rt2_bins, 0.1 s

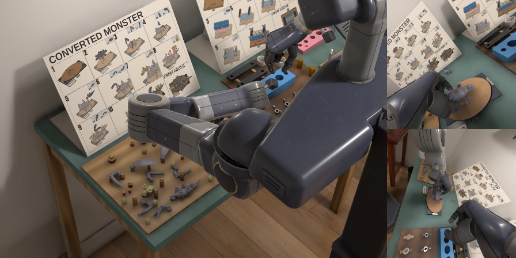R 416 -276 174, 0 0 -100, 50 87 0, 8, tips 15 30 125, 15 62 125, 6 44 75, -10 40 66, -22 39 60. L 436 -86 61, 1 -1 -100, -100 -1 -1, 14, tips 16 -28 124, 15 -68 125, 6 -45 63, -10 -43 56, -22 -42 51. Base. Camera -402 787 1345, 50 -46 -73, -66 -75 1

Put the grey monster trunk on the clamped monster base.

0 128 128 128 128 128 128 235 128 128 128 128 128 128 128 128 128 128 128 128 128 128 128 128 128 130 128 128 128 254 128 128 128 128 128 128 128 128 128 128 128 128 128 128 128 128 128 128
